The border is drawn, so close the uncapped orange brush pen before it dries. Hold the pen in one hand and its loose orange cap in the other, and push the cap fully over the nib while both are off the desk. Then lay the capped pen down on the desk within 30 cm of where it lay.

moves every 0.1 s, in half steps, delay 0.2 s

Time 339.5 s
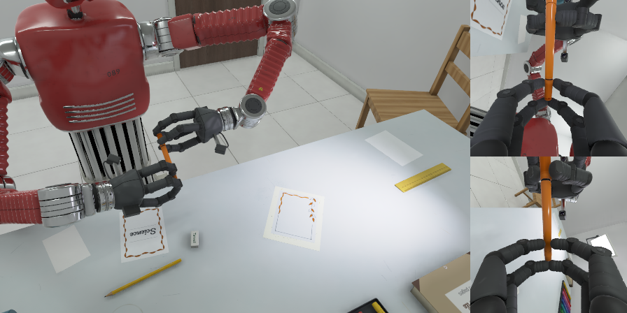C541 R471635381582525552539409482006t518488630i518510631m482506629r482494629e355653384 L459624408409507460508406467009t518512646i518487646m482493646r482505646e535586502

R497494510505488496500t500506496i500490493m500492495r500508495 L502500494
R496492512t500507496i500488492m500490494r500510494 L505502494
R497492515500496500500t500508496i500486491m500489493r500512493 L507502490
R496490516t500508495i500488493m500487492r500514492 L508502489
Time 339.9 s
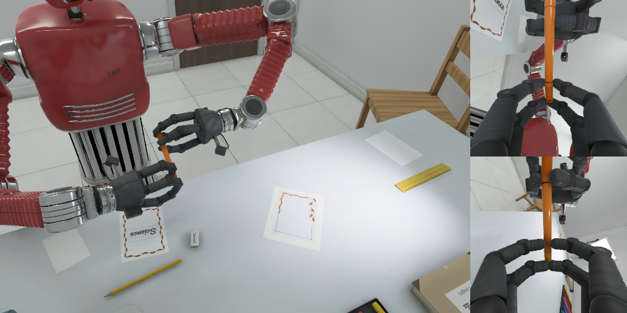C541 R470635382579522557538409482006t518488630i518511631m482506629r482494629e357653385 L459625407409507460508406467008t518512646i518488646m482492646r482505646e535585501

R494488518t500507496i500490495m500486491r500515491 L509504487i500503499
R495488521m500485491r500516491 L511506485
R494486523t500508496i500489493m500484490r500516490 L512506484
R496486522501496498500i500488493m500483490r500517490
